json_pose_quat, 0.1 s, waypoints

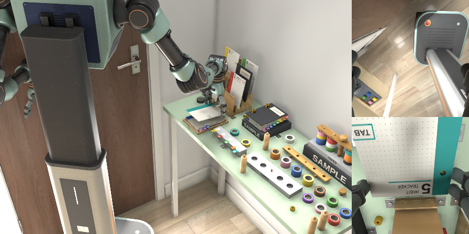R 427 -461 59, 1 0 -100, 75 66 0, 100, tips 0 -60 146, 12 57 146, -12 57 147. L 140 242 139, -1 1 -100, -2 -100 -1, 126, tips 0 75 145, 12 -74 147, -12 -74 147. Base. Camera -1242 -590 1206, 80 15 -58, 17 -98 -2
{"right": {"position": [0.427, -0.461, 0.059], "rotation": [0.003, 0.412, 0.911, -0.001], "gripper": 0.100, "thumb": [0.000, -0.060, 0.146], "index": [0.012, 0.057, 0.146], "middle": [-0.012, 0.057, 0.147]}, "left": {"position": [0.140, 0.242, 0.139], "rotation": [0.005, -1.000, 0.011, 0.003], "gripper": 0.126, "thumb": [0.000, 0.075, 0.145], "index": [0.012, -0.074, 0.147], "middle": [-0.012, -0.074, 0.147]}, "base": [0.000, 0.000, 0.000]}

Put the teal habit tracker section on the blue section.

{"right": {"position": [0.427, -0.461, 0.037], "rotation": [0.002, 0.412, 0.911, 0.007], "gripper": 0.086, "thumb": [0.000, -0.045, 0.147], "index": [0.012, 0.044, 0.147], "middle": [-0.012, 0.045, 0.148]}}
